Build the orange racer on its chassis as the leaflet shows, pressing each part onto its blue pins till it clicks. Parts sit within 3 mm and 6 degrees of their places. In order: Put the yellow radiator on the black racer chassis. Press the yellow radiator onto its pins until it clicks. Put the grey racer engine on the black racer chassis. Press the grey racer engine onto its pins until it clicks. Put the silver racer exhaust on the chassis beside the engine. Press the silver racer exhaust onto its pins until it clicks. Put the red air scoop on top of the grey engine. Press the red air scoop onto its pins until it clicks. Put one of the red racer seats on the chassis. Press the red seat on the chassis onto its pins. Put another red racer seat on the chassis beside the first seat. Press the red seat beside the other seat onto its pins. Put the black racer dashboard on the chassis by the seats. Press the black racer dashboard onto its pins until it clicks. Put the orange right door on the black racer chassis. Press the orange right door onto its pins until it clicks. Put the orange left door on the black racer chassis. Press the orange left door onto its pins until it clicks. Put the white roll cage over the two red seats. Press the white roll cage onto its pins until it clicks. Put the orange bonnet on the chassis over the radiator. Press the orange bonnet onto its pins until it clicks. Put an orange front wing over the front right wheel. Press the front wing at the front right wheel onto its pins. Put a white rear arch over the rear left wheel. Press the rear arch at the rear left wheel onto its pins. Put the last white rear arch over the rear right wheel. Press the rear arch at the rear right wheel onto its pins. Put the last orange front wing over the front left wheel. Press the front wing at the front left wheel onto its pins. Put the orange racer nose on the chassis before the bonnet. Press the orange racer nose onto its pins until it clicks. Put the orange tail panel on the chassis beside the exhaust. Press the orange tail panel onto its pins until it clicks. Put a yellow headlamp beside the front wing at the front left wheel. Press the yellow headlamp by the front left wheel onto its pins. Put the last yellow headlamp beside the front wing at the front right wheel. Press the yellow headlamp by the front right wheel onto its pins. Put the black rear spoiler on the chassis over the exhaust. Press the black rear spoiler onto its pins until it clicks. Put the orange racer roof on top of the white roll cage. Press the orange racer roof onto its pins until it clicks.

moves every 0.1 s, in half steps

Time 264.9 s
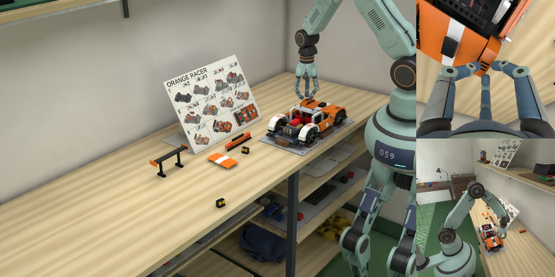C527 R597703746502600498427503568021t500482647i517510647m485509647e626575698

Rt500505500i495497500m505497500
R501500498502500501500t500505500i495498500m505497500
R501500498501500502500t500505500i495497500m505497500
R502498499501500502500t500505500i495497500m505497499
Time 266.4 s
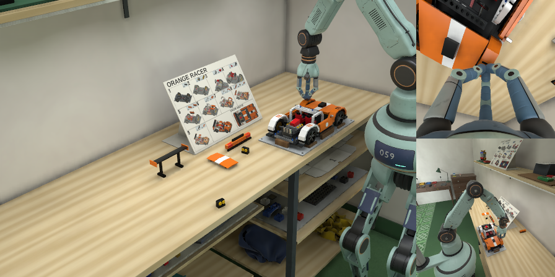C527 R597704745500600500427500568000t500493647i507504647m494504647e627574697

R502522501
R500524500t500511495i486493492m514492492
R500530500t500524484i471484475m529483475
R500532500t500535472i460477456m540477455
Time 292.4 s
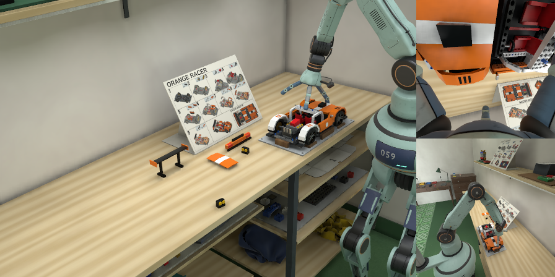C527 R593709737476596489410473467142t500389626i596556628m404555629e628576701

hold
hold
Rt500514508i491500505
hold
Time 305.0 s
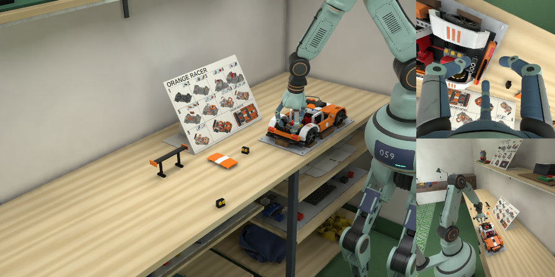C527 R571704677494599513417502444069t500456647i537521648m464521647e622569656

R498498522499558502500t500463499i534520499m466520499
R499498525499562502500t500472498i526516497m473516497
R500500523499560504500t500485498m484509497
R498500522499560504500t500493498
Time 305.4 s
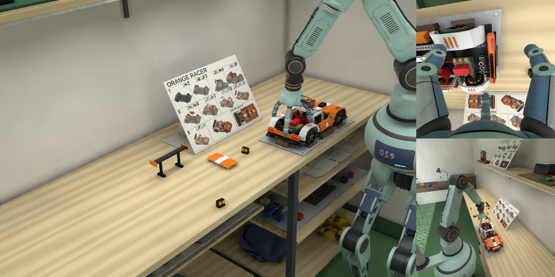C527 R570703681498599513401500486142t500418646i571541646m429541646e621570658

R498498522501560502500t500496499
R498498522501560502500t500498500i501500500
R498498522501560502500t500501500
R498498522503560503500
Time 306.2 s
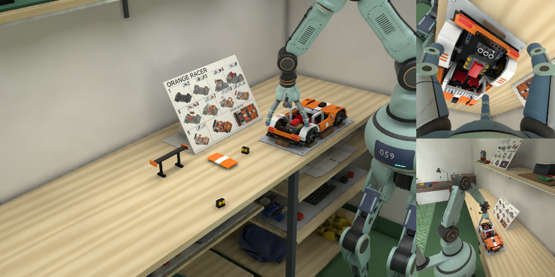C527 R570703692506599515430494571142t500416645i573542645m427542645e617572663

R498498522505558504500
R498498522505558504500
R498498522507560504500
R498498522509560505500
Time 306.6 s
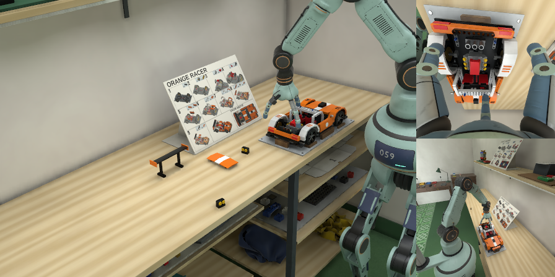C527 R570702697511598516468489594142t500416645i573542645m427542645e615574665

R500500523509560505500
R498500522509558505500
R499498520507550504500
R498498516505540504500
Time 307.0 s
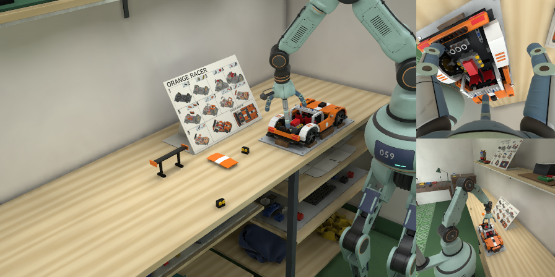C527 R570702701515598516511482598142t500416645i573542645m427542645e614575668

R500500508506524502500
R501500502502510501500
hold
hold
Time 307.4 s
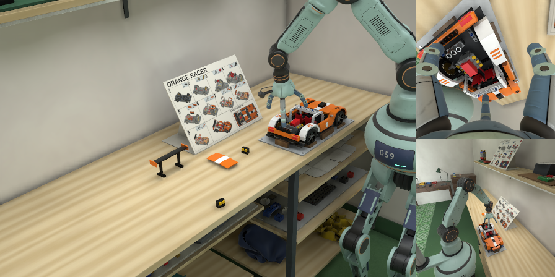C527 R569702703515597516522481596142t500416645i573542645m427542645e613576668

hold
R499512502
R499522502500498500500
R499518502
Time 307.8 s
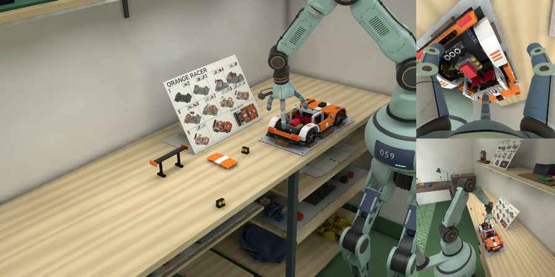C527 R570704703515597516521481596142t500416645i573542645m427542645e612577669

R499508502502500501500
R501508504504500499500
R503510505506500500500m501500501
R503510505506500500500t500503502
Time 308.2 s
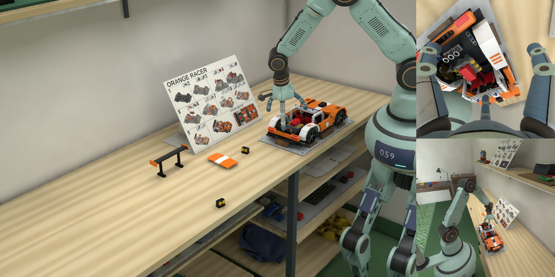C527 R569705703515597517521480596142t500411643i573542645m425543644e611578669

R502512507506500500500t500505503
R504514507508498500500t500507503
R504516507508498500500t500509504m503500501
R505516505508500500500t500511505
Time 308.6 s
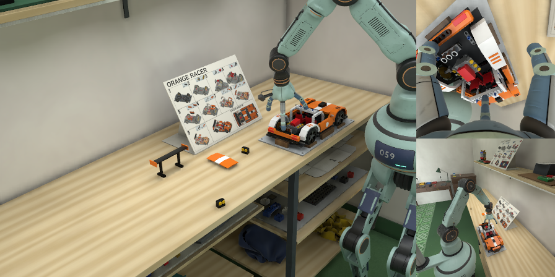C527 R569705704514597518521479595142t500409642i573542645m424542644e611577669

Rt500512506m504500502
Rt500514506m504500502
Rt500514506m504500502
Rt500515506m505500502
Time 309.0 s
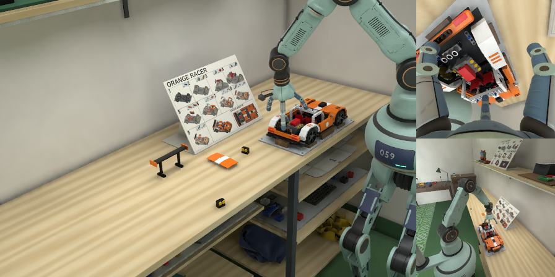C527 R570705704514597518521479595142t500410643i573542645m425542645e612577669

Rt500516506
R504518507t500517506
R506520510t500517506
R505524512512500501500t500517506m505499502
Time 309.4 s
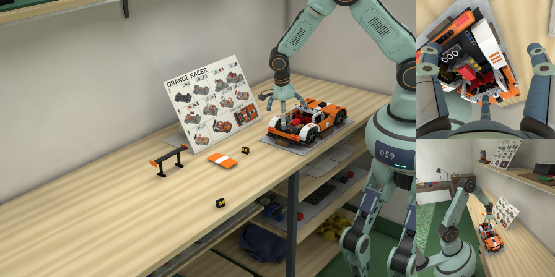C527 R570705704514597517521480596142t500412644i573542645m426543645e612577669

R507526512514500502500t500518506
R507528512514500502500t500519506m506500502
R508532515516500502500t500520507
R510534517t500521507
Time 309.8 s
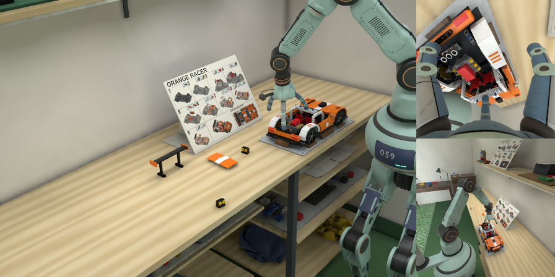C527 R570705704513597518522479595142t500411643i573542645m425543644e612577669

R510536517516500502500t500522507
R510538517518500503500t500523508m507499503
R510538517t500524508
Rt500526509m507496504
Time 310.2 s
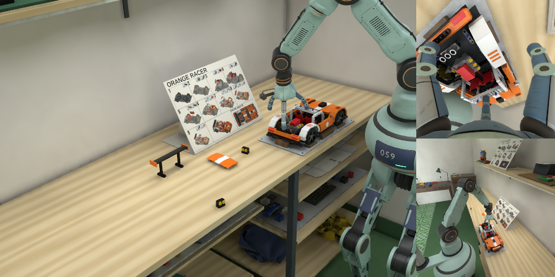C527 R570705705512598519524479595142t500410643i573542645m426545644e612577669

Rt500527509m508497504
Rt500528509m508497504
Rt500529508m509497504
Rt500530508
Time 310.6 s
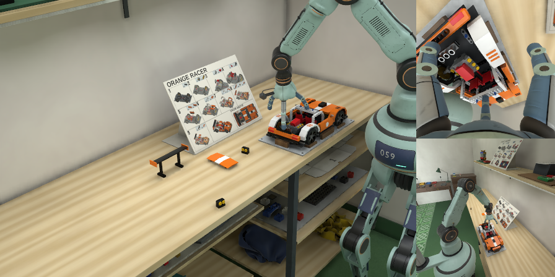C527 R570705705512597519524479595142t500411643i573542645m425543644e612577670

Rt500531508m510497504
R507540512
Rt500532509m510496505
Rt500533509
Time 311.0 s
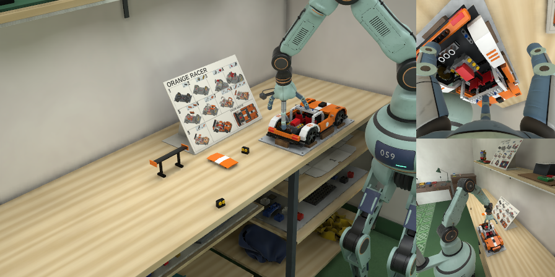C527 R570705705512598519524479595142t500411643i573542645m425543644e612577670

Rt500534509m511496505
Rt500534509m511496505
Rt500535509
hold
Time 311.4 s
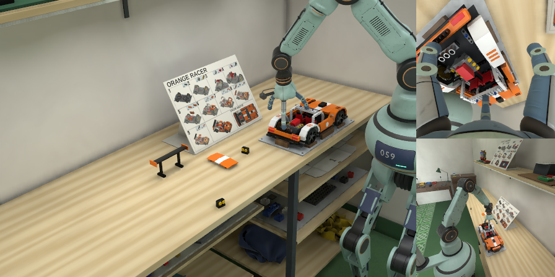C527 R570705705512597519524479595142t500412644i573542645m425543644e613577670

Rt500535509m511496505
hold
Rt500535508m512495505
hold
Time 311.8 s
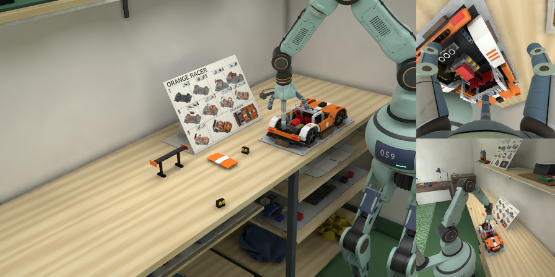C527 R570705705512598519524479595142t500412644i573542645m426543645e613577670

Rt500535508
hold
hold
Rt500533508m513495506
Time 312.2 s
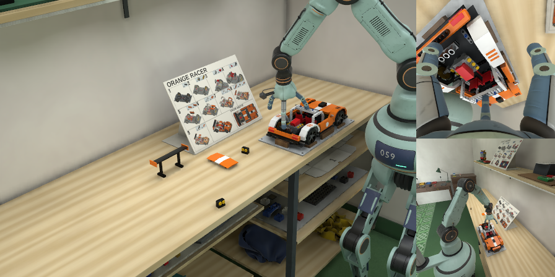C527 R570705705512598519524479595142t500414644i573542645m425543645e613576670

Rt500532508
hold
Rt500531508
Rm514495505
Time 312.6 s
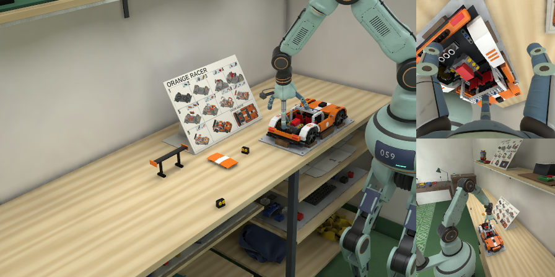C527 R570705705512598519524479595142t500414645i573542645m425543645e613577670

R508540510515494498500t500524506i504503497m509498503
R503534505511494499500t500523506i505503497m508498502
R501524498505494497500t500521505m508498502
R499512496505494495500t500517505m508497503
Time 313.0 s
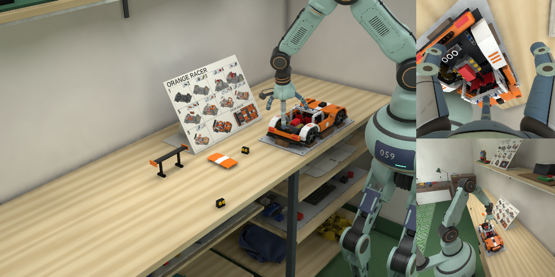C527 R570705704513598515522483596142t500420646i577545643m424546643e612577670

R497496495505498497500t500511503m508496503
R492474492505500497500t500495499
R487458486502502499500t500492497i492495504m506495504
R473472478501504502500t500503497i488493504m510492501
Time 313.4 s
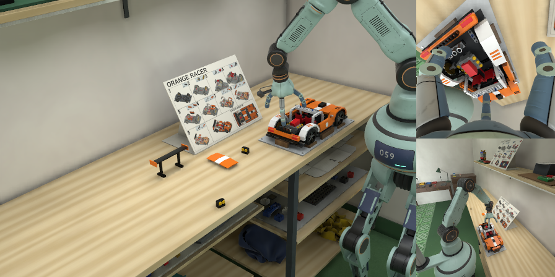C527 R568700702515598515522482596142t500425648i577544643m431542646e614575668

R462494471499508504500m511492501
R457508468498510506500t500508499i491494501
R459512468498510506500t500505500i489493500m509494499
R461510469496508505500t500504500i489494500m509494499
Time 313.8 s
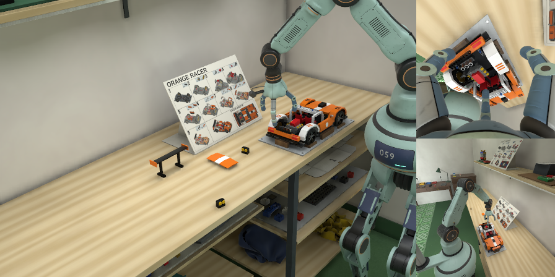C527 R561700696513598513528483595122t500433646i564537646m442534647e611578666

R461510469496508507500t500504500i489494500m510494500
R459510468496510507500t500505500i489494500m511494500
R459510468496510505500t500506500i489494500m511494500
R460512471496508505500t500507500i489494500m511494500
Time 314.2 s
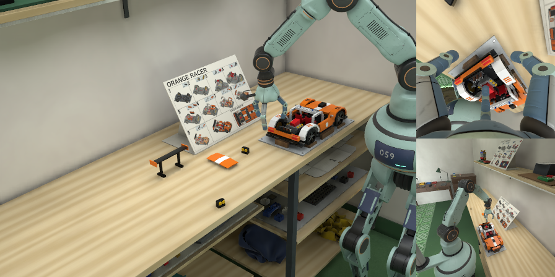C527 R550702688510599510536487592095t500440646i548528646m456525646e607581664

R460512471496508505500t500508500i489494500m511494500
R459510468495508505500t500509500i489494500m510494500
R459510468494508507500t500509500i490494500m504497500
R459510468496510507500t500510500i491494500m504497500
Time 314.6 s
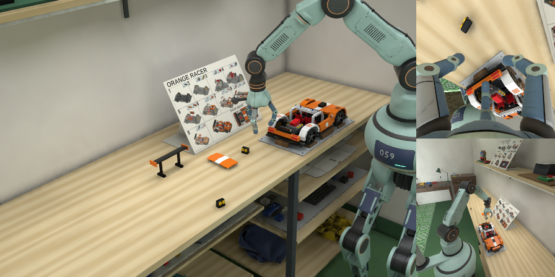C527 R542704682507600507541491591072t500449646i537522646m467519647e603586662

R461510469496510505500t500512500i496497500m503498500
R461510469496508505500t500512500i496498500
R461512469496508505500t500505499i493496498m508496498
R460510471495510505500t500516495i476486491m523487491
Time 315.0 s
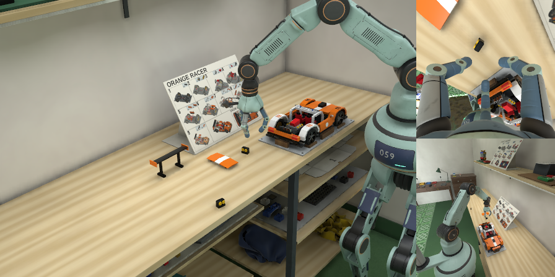C527 R532707674503600503549496587053t500464646i529517646m471516646e599591660

R462512471495510505500t500506499i493496498m507496498
R468524475496506505500t500516496i486492494m513492494
R478532484497504503500t500494503i513508505m487508505
R489520493
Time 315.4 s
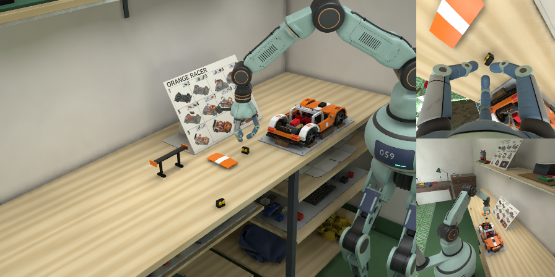C527 R525712668501600500553499585025t500476644i516509642m484509642e595597659

R498506499
hold
hold
R500522500500504500500
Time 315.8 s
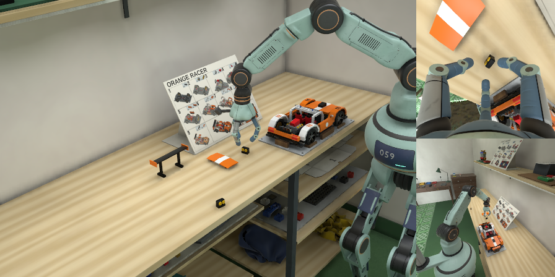C527 R525712668500600500554500584051t500466647i529517647m471517647e594597659

R502544501500508500500t500506500i495497500m505497500
R502550499t500502499i498498499m502498499
R501542498t500506498i492495497m508495497
R500526500t500505500i496498500m504498500
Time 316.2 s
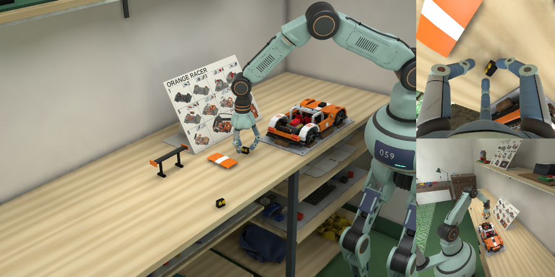C527 R525722668500600500557500582042t500470646i525514646m475514646e591602659

Rt500503501
Rt500502501i499499501m501499501
Rt500504501i497498501m503498501
Rt500505498i494497498m506497498
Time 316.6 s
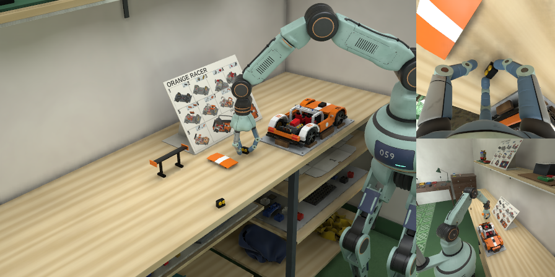C527 R525723668500600500557500582034t500475647i522512646m478512646e591603659

Rt500503500i498499500m502499500
Rt500503499i495497498m505497498
Rt500507497i489494495m511494495
Rt500510495i485492492m515492492
